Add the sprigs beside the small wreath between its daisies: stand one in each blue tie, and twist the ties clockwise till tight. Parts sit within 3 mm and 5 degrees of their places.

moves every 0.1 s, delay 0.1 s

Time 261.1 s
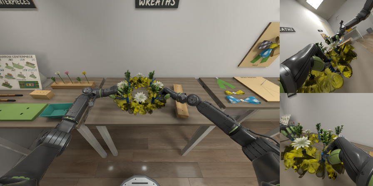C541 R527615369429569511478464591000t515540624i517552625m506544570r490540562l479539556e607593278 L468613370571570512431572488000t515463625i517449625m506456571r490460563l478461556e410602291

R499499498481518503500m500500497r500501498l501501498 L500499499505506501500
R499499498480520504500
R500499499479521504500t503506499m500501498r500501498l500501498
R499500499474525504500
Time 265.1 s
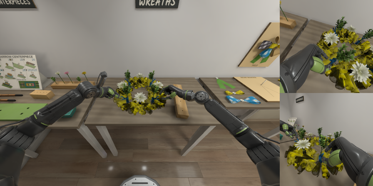C541 R533608367429569511465452580009t515529624i515565625m507543574r490540566l479539559e607597275 L462607367571570512543470415010t515471624i515435625m507456574r490460566l478461560e387584285

R500499499530471494500 L500499498469469495500
R499499498534467494500 L500499498467468494500
R499498498537465494500 L500499498478479497500
R499498498535467494500
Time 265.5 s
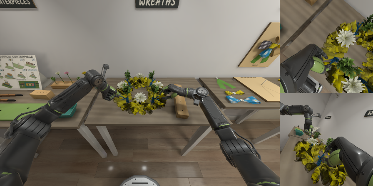C541 R533608366429569511436429530009t515529624i515565625m507543574r490540566l479539559e591604284 L462607367571569512568437463010t515471624i515435625m507456574r490460566l478461560e398581295

R499498498522479496500 L500499498499499500500
R500498498508492498500 L499498498
hold
hold
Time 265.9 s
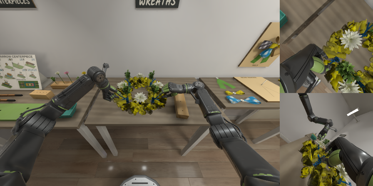C541 R533607366428568511431430483009t515529624i515565625m507543574r490540566l479539559e585596295 L462607366571570512570434472010t515471624i515435625m507456574r490460566l478461560e400581297

hold
hold
hold
hold
R492507499499500499500t500504500i500497500 L506505500500500499500t500496500i500504500
